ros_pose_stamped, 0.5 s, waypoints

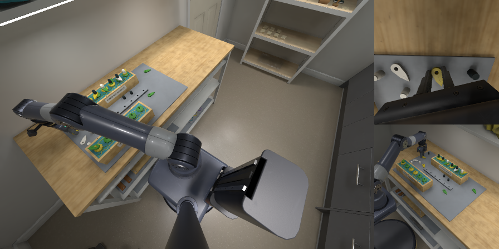R 685 228 22, -1 0 -100, 95 30 -1, 25. Base. Camera -21 101 674, 27 -39 -88, -82 -57 0
pose: {position: {x: 0.6846, y: 0.2281, z: 0.0218}, orientation: {x: -0.592, y: -0.806, z: 0.002, w: 0.002}}
gripper: {position: 0.0254}
base: {forward: 0.0000, left: 0.0000, turn_left: 0.000}

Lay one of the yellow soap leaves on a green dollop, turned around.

pose: {position: {x: 0.6735, y: 0.2245, z: 0.0485}, orientation: {x: -0.637, y: -0.771, z: -0.001, w: 0.001}}
gripper: {position: 0.0203}
base: {forward: -0.0001, left: 0.0000, turn_left: 0.000}
